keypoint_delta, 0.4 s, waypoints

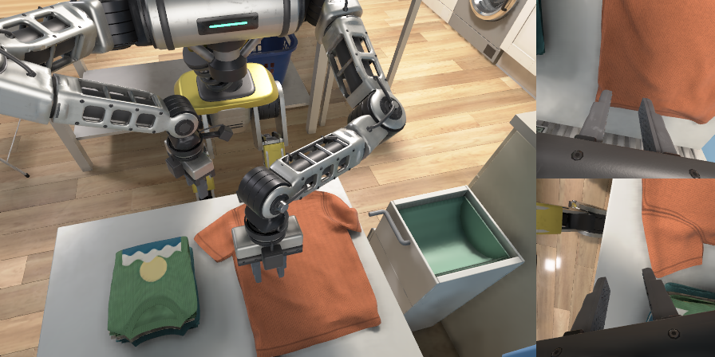R -157 615 460, 0 100 0, 65 0 -76, 39. L 7 601 250, 4 98 -17, 97 0 24, 32. Base. Camera 1439, 1 79 62, 100 -1 0

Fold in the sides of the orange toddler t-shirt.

R500500500 L500500500 B515500500
